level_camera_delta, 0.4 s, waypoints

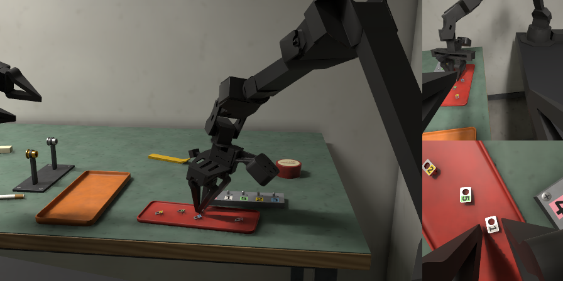R -15 365 829, -25 96 11, 46 1 89, 19. L -304 159 750, 92 32 -21, -30 26 -92, 66. Camera 384, 0 27 96, 100 0 0

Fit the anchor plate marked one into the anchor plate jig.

R499500500500500501481 L500500500500500500500
